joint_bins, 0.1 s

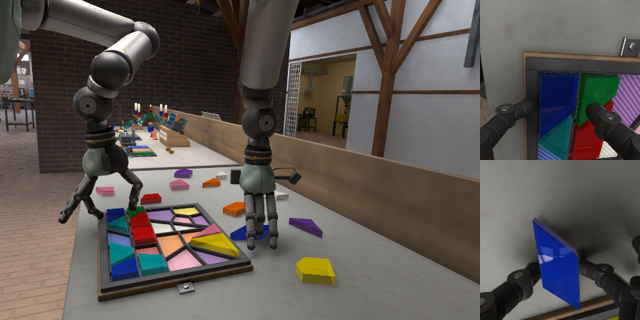R joints 95 9 -130 83 -54 9 -81, 541 -79 22, -1 -4 -100, -40 -92 4, 33, tips 0 -27 144, 23 78 145, 0 24 146, -23 81 144. L joints 86 20 -123 139 -71 -37 18, 288 111 43, 16 -3 -99, 98 -14 16, 53, tips 0 36 145, 23 -103 129, 0 -35 146, -23 -102 129. Torso joints 853. Base. Camera 155 -595 298, 54 82 -19, 84 -54 5

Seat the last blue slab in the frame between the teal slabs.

132 130 130 132 125 129 129 38 128 128 128 128 128 128 128 128 128 128 129 127 130 128 129 130 127 130 131 125 128 128 128 128 128 128 128 128 128 128 128 128 128 128 128 128
